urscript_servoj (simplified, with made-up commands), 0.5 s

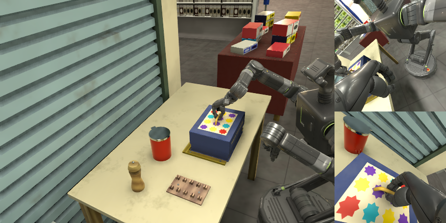R joints 129 14 -103 80 84 -98 99, 573 -72 171, -3 0 -100, 78 -62 -2, 0, tips 16 41 124, 24 53 125, 6 50 125, -10 42 59, -21 40 54. L joints 119 62 -83 89 139 -108 -73, 402 298 192, 0 0 -100, 47 88 0, 10, tips 14 -35 124, 24 -60 125, 6 -59 125, -10 -40 66, -22 -39 60. Torso joints 194. Base. Camera 814 1123 970, 4 -85 -52, -100 1 -8
right: servoj([2.2472, 0.2443, -1.7961, 1.4037, 1.4748, -1.7035, 1.7216])
right: rq_move(255)
right: set_thumb([0.016, 0.041, 0.124])
right: set_index([0.024, 0.053, 0.125])
right: set_middle([0.006, 0.050, 0.125])
right: set_ring([-0.010, 0.042, 0.059])
right: set_little([-0.021, 0.040, 0.054])
left: servoj([2.0707, 1.0744, -1.4555, 1.5497, 2.4285, -1.8842, -1.2818])
left: rq_move(230)
left: set_thumb([0.014, -0.035, 0.124])
left: set_index([0.024, -0.060, 0.125])
left: set_middle([0.006, -0.059, 0.125])
left: set_ring([-0.010, -0.040, 0.066])
left: set_little([-0.022, -0.039, 0.060])
set_torso([0.194])
set_base([0.000, 0.000, 0.0000])

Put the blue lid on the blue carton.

right: servoj([2.2621, 0.2596, -1.7919, 1.3883, 1.5092, -1.6882, 1.7027])
right: set_thumb([0.016, 0.049, 0.122])
right: set_index([0.022, 0.049, 0.123])
right: set_middle([0.006, 0.047, 0.124])
right: set_ring([-0.010, 0.042, 0.057])
right: set_little([-0.021, 0.042, 0.051])
left: rq_move(229)
left: set_little([-0.021, -0.039, 0.060])
